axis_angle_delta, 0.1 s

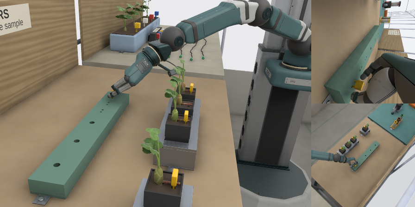R 583 -663 874, -8 -73 -68, 100 -10 -1, 21, tips 15 23 124, 15 73 126, 6 44 74. Base. Camera 1346 -424 1199, -90 -13 -41, -17 98 5

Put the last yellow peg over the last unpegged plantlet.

position: 0.0 0.1 0.0; gripper: 1.5; thumb: 0.0 0.4 0.0; index: 0.0 -0.4 0.0; middle: 0.0 0.0 0.0
base: 0.0 0.0 0.0
